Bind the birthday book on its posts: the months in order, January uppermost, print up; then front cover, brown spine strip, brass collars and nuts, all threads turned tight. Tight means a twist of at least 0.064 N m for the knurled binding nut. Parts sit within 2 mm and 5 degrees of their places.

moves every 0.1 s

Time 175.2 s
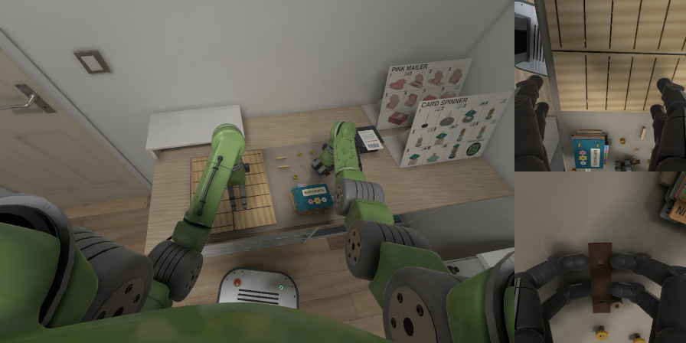C558 R577700376500600500412500452021t518481631i518518630m482518630r482482630e562616303 L482660333500600500483500599126t518574647i518425647m482426647r482574647e456616262

Rt500503500i500495500m500495500r500505500
Rt500503500i500500501m500500501r500499500
Rt500499500i500499500m500499500r500501500
Rt500501499i500496498m500496498r500504498
Rt500503498i500494497m500494497r500506497
Rt500503498
Ri500494497r500507497
Ri500493497m500493497
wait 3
R500497498
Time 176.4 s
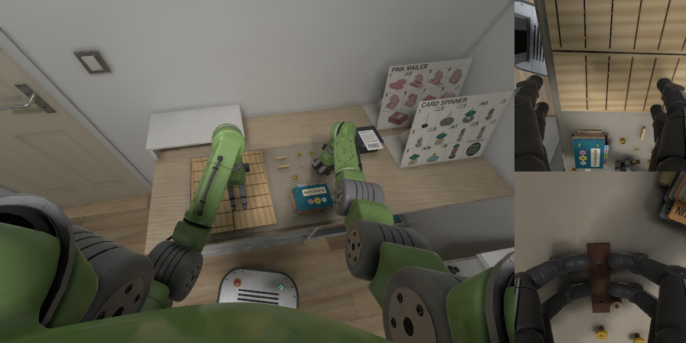C558 R577700376500600500412500452018t518482630i518516631m482517631r482482631e562617303 L482660333500600500483500599126t518574647i518425647m482426647r482574647e456616263

R500492498
R500485499
R499478499
R496468494500501500500
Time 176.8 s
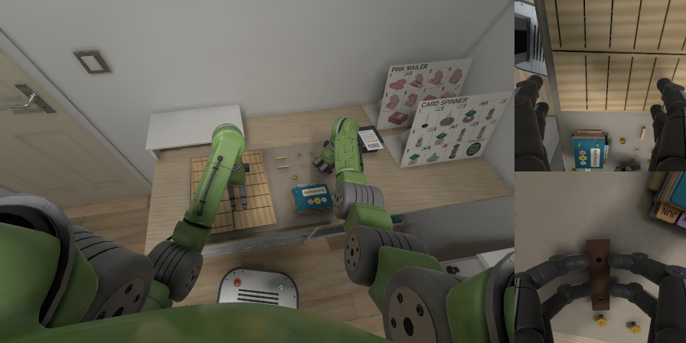C558 R576693375500600500412500452018t518482630i518516631m482516631r482482631e562617301 L482660333500600500483500599126t518574647i518425647m482426647r482574647e456616262

R491462487500503500500
R481472474500506500500
R472487463500509500500
R468497456499510500500
